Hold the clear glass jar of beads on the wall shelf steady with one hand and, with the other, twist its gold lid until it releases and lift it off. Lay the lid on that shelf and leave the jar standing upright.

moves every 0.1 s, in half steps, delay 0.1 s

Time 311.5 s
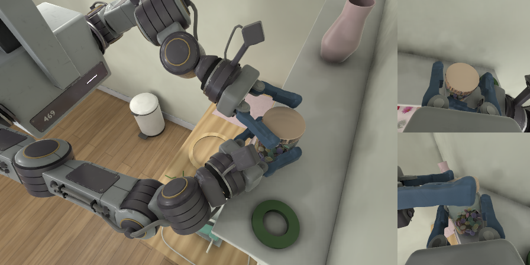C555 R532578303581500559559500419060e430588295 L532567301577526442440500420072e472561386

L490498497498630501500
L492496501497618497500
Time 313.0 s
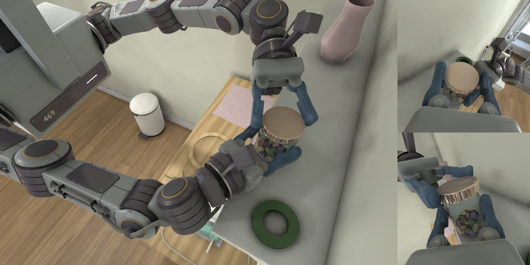C555 R531578303580500559559500420060e430588295 L530567301503525403400500497061e479569390

L502500499501448502490
L503500501500428500490
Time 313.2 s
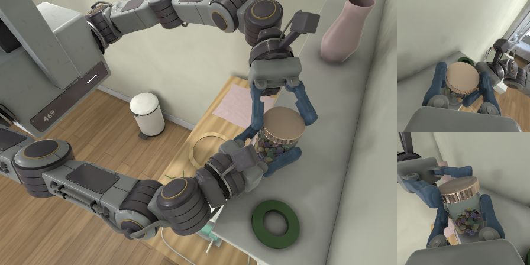C555 R531578303581500559559500419060e430588295 L530567300510526404401500489061e480568393

L501500504500412500490
L502500506500406500500
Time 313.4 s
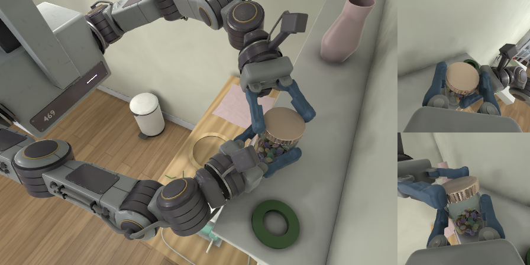C555 R531578303581500559559500419060e430588295 L531567300536526410407500463060e481566401

L505500507500402500500
L505498507500402500500
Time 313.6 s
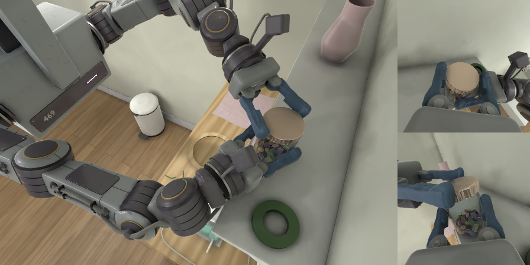C555 R531578303580500559559500420060e430588295 L531567300553526419416500445060e481564400

L505496507500402500500
L502492506499410498500
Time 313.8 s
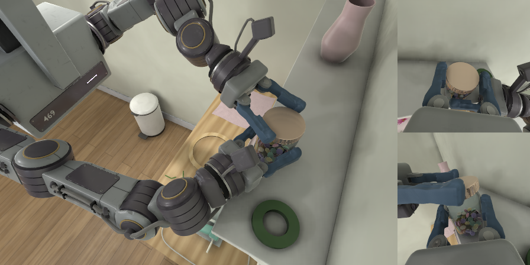C555 R531578303581500559559500419060e430588295 L531567301572527436434500425060e477561395

L500490504499424498500
L498492505499448498500
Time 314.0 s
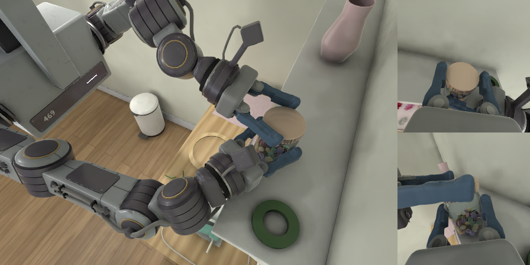C555 R532578303581500559559500419060e430588295 L532566301588526459458500409060e466561378

R500500500500500500500 L495500504500470500500
hold
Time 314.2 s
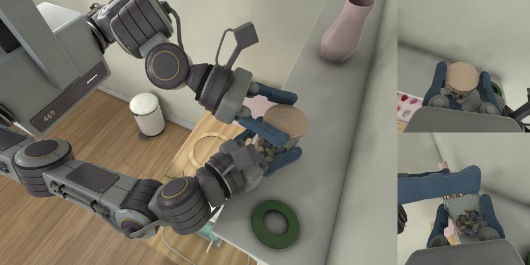C555 R532578303581500559559500419060e430588295 L532566302592526469468500405060e459563371

hold
hold
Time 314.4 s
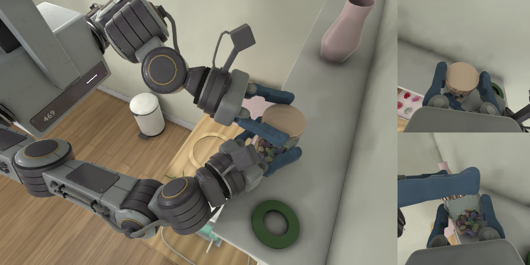C555 R532578303581500559559500419060e430588295 L531566302592526471470500405060e458563369

hold
L500492500
L500484500e497498499
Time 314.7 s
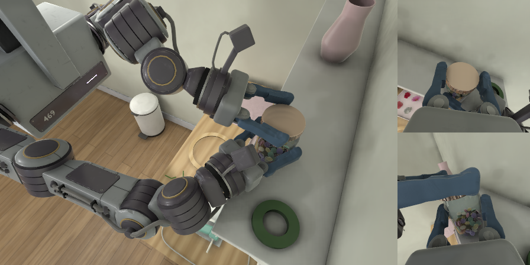C555 R532578303581500559559500419060e430588295 L531566302592526471470500405060e457563369

L500476500e490498495
L500476500e486498492
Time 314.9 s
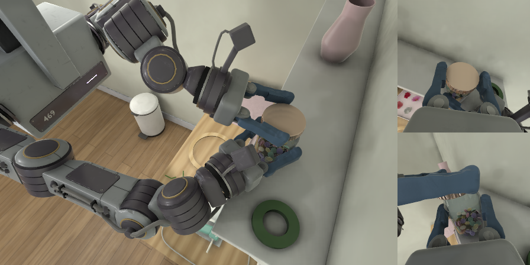C555 R532578303581500559559500419060e430588295 L531565302592526471470500405060e457563369

L500482500e486500492
Le492500495
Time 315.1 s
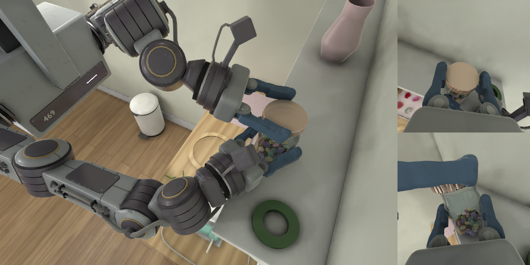C555 R532578303581500559559500419060e430588295 L531563302592526471470500405060e456563368

hold
hold
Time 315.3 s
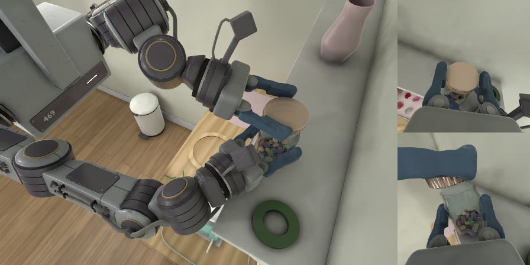C555 R532578303581500559559500419060e430588295 L531562302592526471470500405060e455563368

hold
R504498499500508500500e489484476 L511494513499506498500
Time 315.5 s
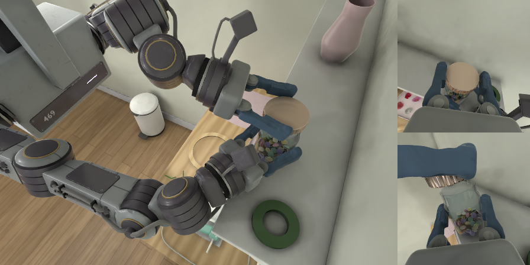C555 R532578303581500559559500419060e430588295 L531562302592526471470500405060e455563368

R507498497500518500500 L523494527500512500500
R510498492500530500500 L541496551500522500500
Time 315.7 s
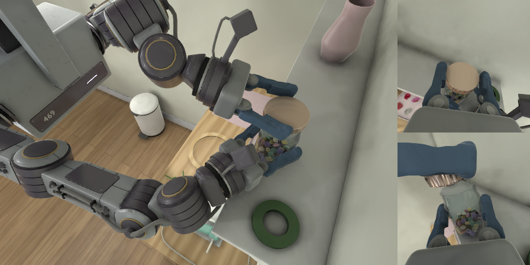C555 R532578303582500557557500418060e429588294 L532561302592525470469500405060e456563368

R511500485502538499500 L550504564501528502500
R512502476502544499500 L556512573501532502500
